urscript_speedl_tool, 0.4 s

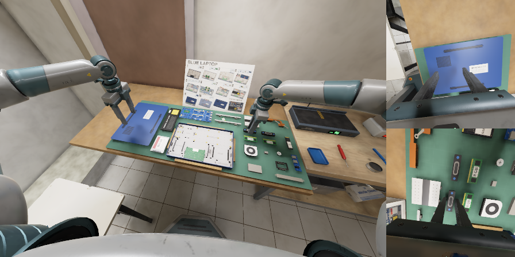R 326 559 473, 0 100 0, -21 0 -98, 27. L -341 477 495, 0 100 0, 21 0 98, 76. Base. Camera 597, 0 76 65, 100 0 0

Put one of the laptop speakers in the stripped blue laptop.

speedl(in_tool([-0.001, 0.001, -0.018, 0.00, 0.01, 0.00]), a=5) # right
rq_move(223) # right
speedl(in_tool([0.000, 0.000, 0.000, 0.00, 0.00, 0.00]), a=5) # left
rq_move(103) # left
set_base([0.000, 0.000, 0.000])
